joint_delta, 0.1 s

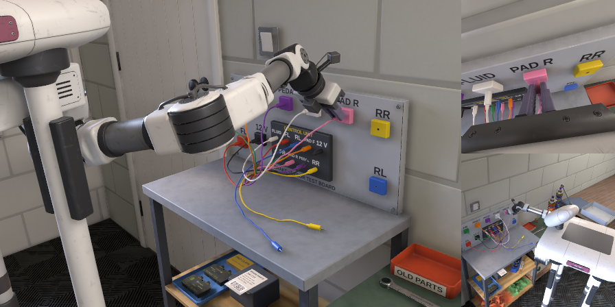R joints 94 102 -83 98 -100 55 33, 759 -405 243, 66 -25 -71, -36 -93 0, 11. Torso joints 593. Camera -344 -784 572, 79 51 -34, 52 -85 -7

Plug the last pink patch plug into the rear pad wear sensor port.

R500500500500500500500513
